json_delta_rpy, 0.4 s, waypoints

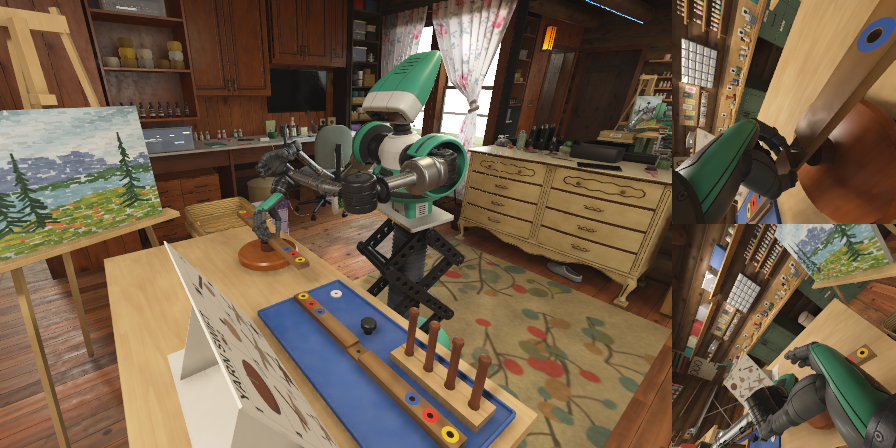R 483 -136 288, 2 100 -3, 98 -3 -21, 96, tips 15 -12 123, 21 106 124, 4 106 125, -13 107 122, -28 104 102. L 552 53 91, -8 47 -88, -98 -19 -1, 30, tips 15 -25 124, 21 -70 126, 4 -70 126, -12 -59 120, -28 -65 109. Base. Camera 707 1015 536, -34 -86 -39, -93 37 1

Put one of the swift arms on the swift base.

{"right": {"position": {"x": -0.3, "y": 0.2, "z": 0.2}}, "left": {"position": {"x": -0.4, "y": -0.4, "z": -15.6}, "rotation": {"roll": -0.1, "pitch": -0.1, "yaw": 0.0}, "grip": 0.16, "thumb": {"thumb_x": 0.8, "thumb_y": -26.1, "thumb_z": -9.0}, "index": {"index_x": -0.4, "index_y": 19.1, "index_z": -5.6}, "middle": {"middle_x": 0.6, "middle_y": 11.1, "middle_z": -3.8}, "ring": {"ring_x": 0.0, "ring_y": -1.2, "ring_z": 1.0}, "little": {"little_x": -0.1, "little_y": -0.8, "little_z": 0.0}}, "base": {"forward": 0.0, "left": -0.1, "turn_left": 0.0}}
